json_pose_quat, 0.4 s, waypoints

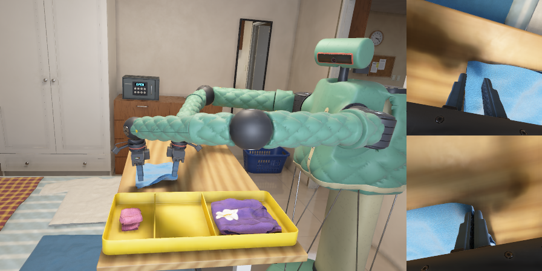R 775 14 54, 10 0 -99, -1 100 0, 3. L 915 32 51, -11 -5 -99, 3 -100 5, 26. Base. Camera 862 1107 546, -17 -95 -28, -98 16 7
{"right": {"position": [0.775, 0.014, 0.054], "rotation": [0.051, -0.006, 0.999, -0.001], "gripper": 0.003}, "left": {"position": [0.915, 0.032, 0.051], "rotation": [0.025, 0.998, 0.011, -0.054], "gripper": 0.026}, "base": [0.000, 0.000, 0.000]}

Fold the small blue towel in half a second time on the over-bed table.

{"right": {"position": [0.776, 0.012, 0.062], "gripper": 0.004}, "left": {"position": [0.912, 0.043, 0.052], "rotation": [0.122, 0.991, 0.015, -0.050]}}
